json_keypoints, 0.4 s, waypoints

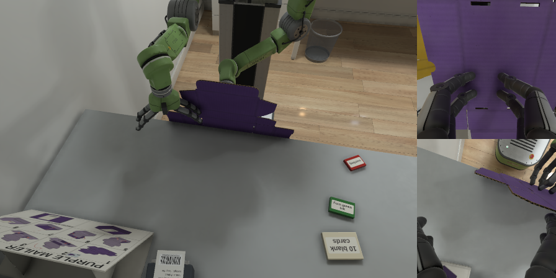R 597 -181 935, 0 0 -100, -33 94 0, 126, tips 19 -101 127, 18 100 130, -18 100 130, -18 -102 129. L 473 -32 807, 96 1 -27, 27 1 96, 39, tips 18 27 146, 18 -28 147, -18 -25 146, -18 28 147. Base. Camera 1117 86 1643, -55 -14 -82, -20 98 -3
{"right": {"points": [596.6, -180.6, 1054.5, 620.9, -249.9, 934.8, 572.5, -112.0, 934.3], "thumb": [18.9, -101.5, 127.3], "index": [18.4, 100.5, 129.8], "middle": [-18.4, 100.5, 129.8], "ring": [-18.4, -102.2, 129.1]}, "left": {"points": [357.8, -33.7, 839.6, 481.2, -31.7, 834.9, 465.2, -32.2, 778.6], "thumb": [18.4, 26.9, 146.4], "index": [18.4, -27.7, 146.9], "middle": [-18.4, -25.3, 146.4], "ring": [-18.4, 27.8, 146.9]}, "base": [0.0, 0.0, 0.000]}

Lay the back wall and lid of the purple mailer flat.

{"right": {"points": [594.4, -159.7, 1054.1, 618.4, -228.3, 933.9, 569.9, -90.5, 934.4], "thumb": [18.4, -100.8, 126.9], "index": [18.4, 102.5, 127.8], "middle": [-18.4, 102.5, 128.9], "ring": [-18.4, -102.2, 128.1]}, "left": {"points": [363.4, -33.2, 837.7, 486.6, -29.8, 832.0, 470.8, -30.2, 777.0], "thumb": [18.4, 27.0, 146.4], "index": [18.4, -26.5, 146.9], "middle": [-18.4, -34.3, 148.4], "ring": [-18.4, 26.9, 147.9]}, "base": [0.1, 0.0, 0.000]}
